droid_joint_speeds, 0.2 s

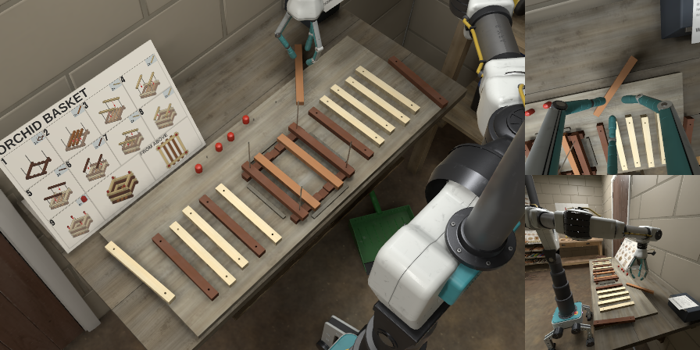R joints 83 52 -91 65 -91 83 -35, 615 -379 117, -1 0 -100, -67 -74 1, 37, tips 0 -22 199, 23 13 200, -23 13 199. Torso joints 463. Base. Camera -75 430 1264, 38 -36 -85, -70 -71 -1

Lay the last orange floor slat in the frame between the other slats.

[-0.25, -0.13, 0.00, -0.33, 0.01, -0.25, -0.02, 0.79, 0.000, 0.000, 0.000, 0.000, 0.000, 0.000, 0.000, 0.000, 0.000, 0.000, 0.000, 0.000, 0.00]
